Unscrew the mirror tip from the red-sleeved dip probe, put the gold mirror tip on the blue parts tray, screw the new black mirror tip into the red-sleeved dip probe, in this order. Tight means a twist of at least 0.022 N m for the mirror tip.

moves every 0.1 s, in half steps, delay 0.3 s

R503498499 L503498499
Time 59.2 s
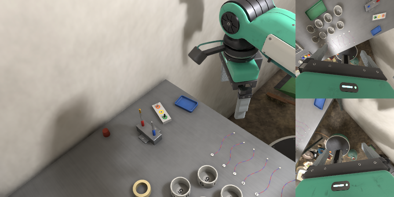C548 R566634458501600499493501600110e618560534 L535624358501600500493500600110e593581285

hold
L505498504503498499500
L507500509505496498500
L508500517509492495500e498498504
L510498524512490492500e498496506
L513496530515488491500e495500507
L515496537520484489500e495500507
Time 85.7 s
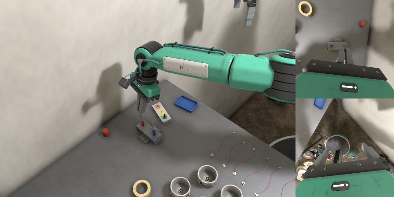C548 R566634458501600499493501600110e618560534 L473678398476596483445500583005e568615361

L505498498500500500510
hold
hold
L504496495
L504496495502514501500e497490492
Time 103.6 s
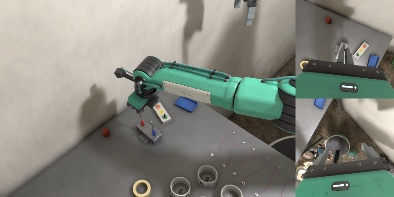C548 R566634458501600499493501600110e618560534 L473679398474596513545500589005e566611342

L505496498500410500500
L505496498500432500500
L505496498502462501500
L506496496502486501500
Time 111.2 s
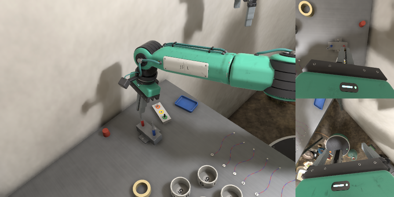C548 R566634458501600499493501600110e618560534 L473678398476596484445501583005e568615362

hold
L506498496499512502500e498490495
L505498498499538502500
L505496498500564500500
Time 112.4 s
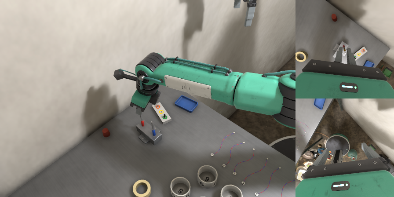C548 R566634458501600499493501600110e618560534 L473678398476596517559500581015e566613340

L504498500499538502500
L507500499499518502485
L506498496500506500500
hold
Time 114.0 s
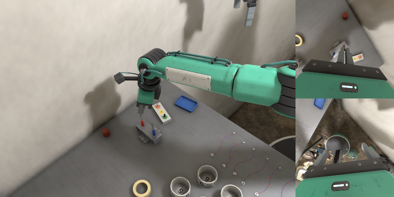C548 R565634458501600499493501600110e618560534 L473678398471596495486501599005e567610349

L505496498502472501500
hold
hold
hold
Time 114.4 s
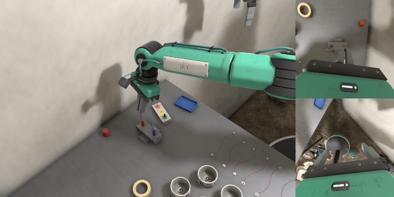C548 R565634458501600499493501600110e618560534 L473678398476596484445500583005e568613361

hold
L505496498500500500510
hold
hold
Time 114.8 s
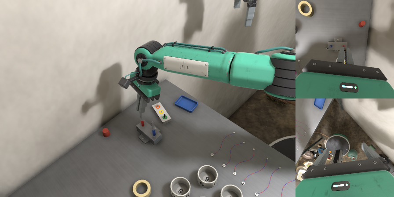C548 R565634458501600499493501600110e618560534 L473678398476596484445500583005e568613361

hold
hold
L503498497500520500500
L503498497500548500500
L504496495500570500500
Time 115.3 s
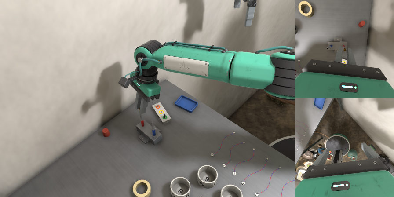C548 R566634458501600499493501600110e618560534 L473678398476596484445500583015e568613362

L504496495499588502500e492488436
L503498497501598503500
L503498499502598501500
L503498497500598500500e496530474
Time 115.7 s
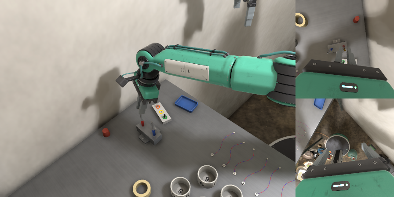C548 R566634458501600499493501600110e618560534 L473678398472596494483501599015e567609348

L503498497497598501500
L503498497499588502500
L503500497500574500500
L503500497500552500500
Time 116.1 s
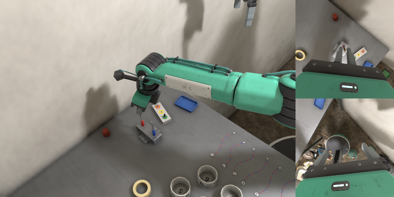C548 R566634458501600499493501600110e618560534 L473678398475596514547500588015e566612340

L504500500500530500485
L505498498499514502500
L505496498499506502500
hold
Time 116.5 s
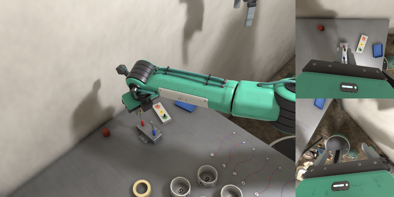C548 R565634458501600499493501600110e618560534 L473678398487596526588499547015e566619345

L505496498500498500500
L505496498500480500500
L503496497500456500500e501482483
Re494502498 L503494497500432500500
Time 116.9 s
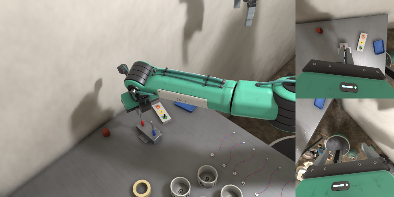C548 R565634458501600499493501600110e618560534 L473678398488596526590500543005e566619345

L505494498500412500500e501470494
L504494500503402499500
L504494500503396499500e501478538
L504494500503392499500
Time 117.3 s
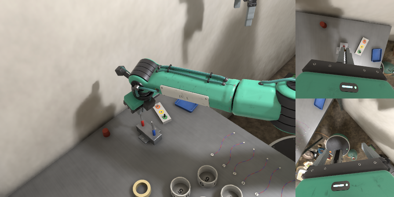C548 R566634458501600499493501600110e618560534 L473678398478596519566500575005e566613341

L505496498503390499500
L505496498502402501500e505518585
L505496498500426500500
L505496498500454500500
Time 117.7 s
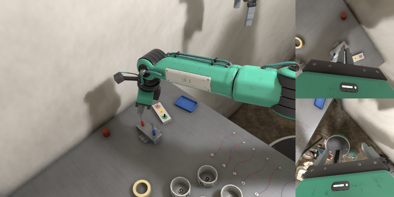C548 R565634458501600499493501600110e618560534 L473678398471596500501500600005e567609347

L505496498502480501500
hold
L506496496
hold
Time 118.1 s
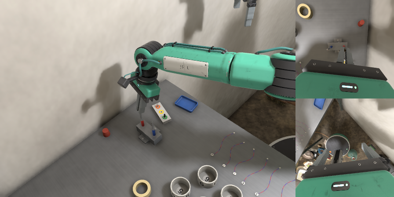C548 R565634458501600499493501600110e618560534 L473678398476596483445501584005e568614362

hold
L505496498500500500510
hold
hold
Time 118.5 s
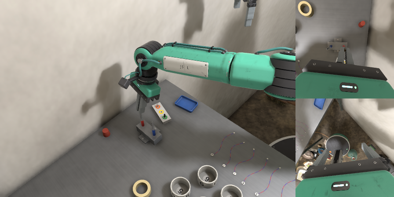C548 R565634458501600499493501600110e618560534 L473678398476596484445500583005e568613361

hold
L505500498500514500500
L505498498500540500500
L504496495500566500500
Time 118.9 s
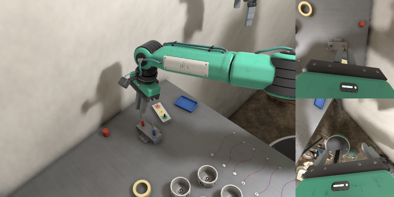C548 R566634458501600499493501600110e618560534 L473678398476596484445500583015e568614362

L504494495500586500500e494486437
L503496497499596502500
L503498499501598503500
L503500499500598500500e498530469
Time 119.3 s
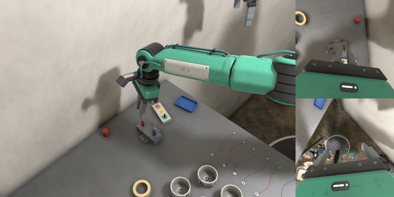C548 R566634458501600499493501600110e618560534 L473678398472596493479501598015e567609349

L502498496500600500500
L503498497500592500500
L504500495499576502500
L505500498499556502500
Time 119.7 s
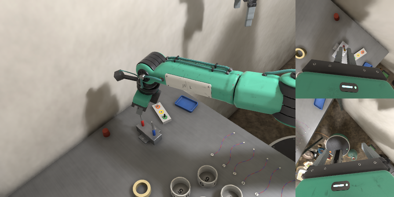C548 R566634458501600499493501600110e618560534 L473678398475596515552500585015e566614340

L504498500500536500500
L504498500500518500485
hold
L504498495
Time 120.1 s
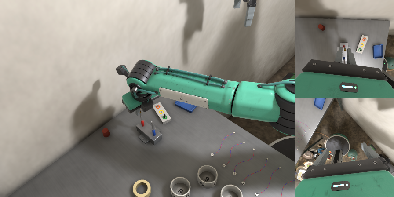C548 R565634458501600499493501600110e618560534 L473678398485596525586500551015e566618343

hold
L506498496500488500500e502492501
L505496498500470500500
L505496498500448500500
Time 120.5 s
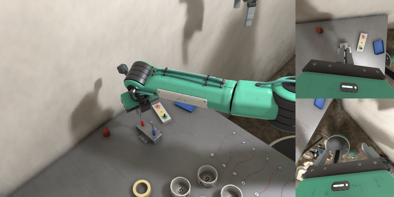C548 R565634458501600499493501600110e618560534 L473678398488596527590500543005e566619345

L505496498501426498500
L505496498501416498500
L505494498503414499500e501472518
L504494500503412499500
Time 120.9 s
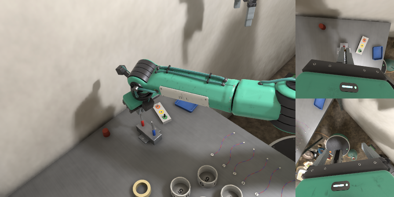C548 R566634458501600499493501600110e618560534 L473678398480596521573500568005e566614340

L504494500503412499500
L504494500503412499500
L505494498503412499500
L505492498502424501500e505518574
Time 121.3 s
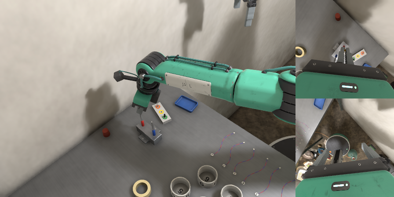C548 R566634458501600499493501600110e618560534 L473678398472596506523501597005e567610344

L505490498502442501500
L505492498500462500500
L505498498500484500500
hold
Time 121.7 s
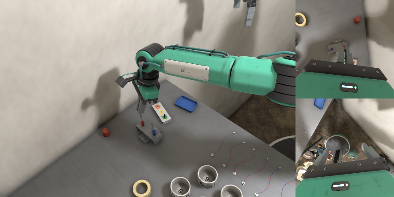C548 R565634458501600499493501600110e618560534 L473677398474596487455500589005e568611359

L504498495
L506498496500500500500
L505490498
L505476498
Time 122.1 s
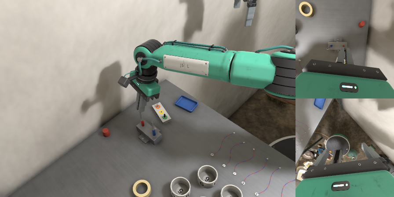C548 R565634458501600499493501600110e618560534 L473677398476596484445500583005e568613362

L516466504
L534464517
L555478530
L572504541
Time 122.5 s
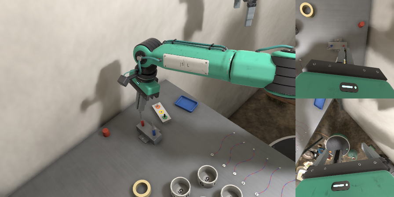C548 R565634458501600499493501600110e618560534 L473674398476596484445500583005e569610361

L578526546500500500500
L579532549
L578534551500500500500e504486506
L579532549e505486515
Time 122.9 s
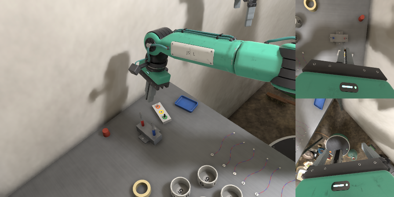C548 R566634458501600499493501600110e618560534 L486672406475595483445500583005e569601353

L580534547500500500500
L578538546e498514514
L564544538500500500500e494532515
L545556526e494540515
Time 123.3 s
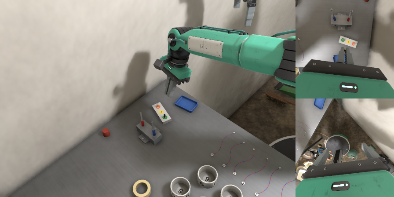C548 R566634458501600499493501600110e618560534 L503681417475595483444500583005e570597355

L527556514500500500500
L513546505
L504530500e495536502
hold
